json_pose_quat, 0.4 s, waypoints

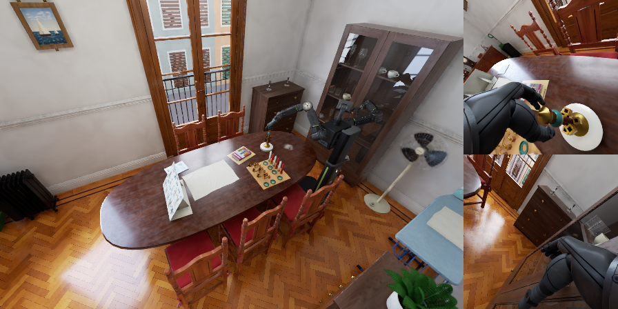R 215 -645 343, 0 0 -100, 100 0 0, 81, tips 13 -10 103, 18 89 104, 3 90 105, -11 90 102, -24 88 86. L 532 412 267, -9 -11 -99, -50 -86 14, 40, tips 13 -13 104, 20 -66 105, 5 -65 105, -8 -34 56, -18 -33 50. Base. Camera -796 1778 1497, 63 -41 -66, -52 -85 3
{"right": {"position": [0.215, -0.645, 0.343], "rotation": [0.001, -0.707, -0.707, 0.000], "gripper": 0.081, "thumb": [0.013, -0.010, 0.103], "index": [0.018, 0.089, 0.104], "middle": [0.003, 0.090, 0.105], "ring": [-0.011, 0.090, 0.102], "little": [-0.024, 0.088, 0.086]}, "left": {"position": [0.532, 0.412, 0.267], "rotation": [0.065, 0.963, -0.261, -0.027], "gripper": 0.040, "thumb": [0.013, -0.013, 0.104], "index": [0.020, -0.066, 0.105], "middle": [0.005, -0.065, 0.105], "ring": [-0.008, -0.034, 0.056], "little": [-0.018, -0.033, 0.050]}, "base": [0.000, 0.000, 0.000]}

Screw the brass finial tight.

{"right": {"position": [0.216, -0.645, 0.342]}, "left": {"position": [0.532, 0.411, 0.267], "rotation": [-0.001, 0.985, -0.172, -0.005], "gripper": 0.039, "thumb": [0.012, -0.013, 0.104], "ring": [-0.008, -0.034, 0.055], "little": [-0.018, -0.033, 0.051]}, "base": [0.000, 0.000, -0.001]}
